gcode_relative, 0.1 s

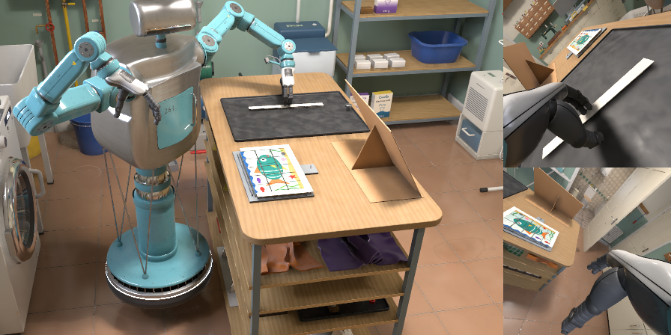R 360 -400 363, 0 0 -100, 92 38 0, 96, tips 15 -12 123, 21 106 124, 4 106 125. L 273 577 35, -1 0 -100, -69 73 0, 46, tips 15 -16 125, 24 -77 125, 6 -78 125. Base. Camera 1395 -1398 1050, -47 72 -52, 83 56 2

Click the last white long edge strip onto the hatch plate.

T2 G91 G1 X0.3 Y-0.4 Z3.0 A0.0 B0.0 C0.0 S46.7
